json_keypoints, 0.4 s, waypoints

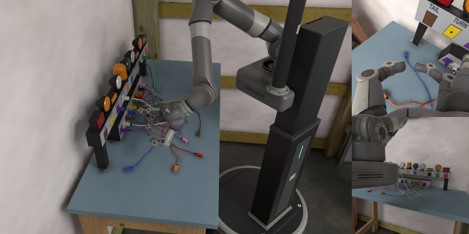R 162 630 992, 33 71 -62, 94 -29 16, 20, tips 0 -23 157, 30 125 157, 0 20 160, -30 118 163. Base. Camera -620 1119 1778, 63 -50 -60, -62 -78 0
{"arm": {"points": [122.4, 544.4, 1066.8, 142.9, 635.7, 989.2, 180.3, 624.1, 995.4], "thumb": [0.0, -23.0, 157.4], "index": [30.3, 124.8, 156.7], "middle": [0.0, 19.9, 159.6], "ring": [-30.3, 118.1, 162.7]}, "base": [0.0, 0.0, 0.000]}

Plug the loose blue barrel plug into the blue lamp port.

{"arm": {"points": [119.9, 570.9, 1010.7, 127.4, 662.8, 931.4, 166.1, 656.4, 937.6], "thumb": [0.0, -23.6, 157.4], "index": [30.3, 125.3, 156.1], "middle": [0.0, 19.5, 159.5], "ring": [-30.3, 120.5, 160.2]}, "base": [0.1, 0.0, 0.000]}
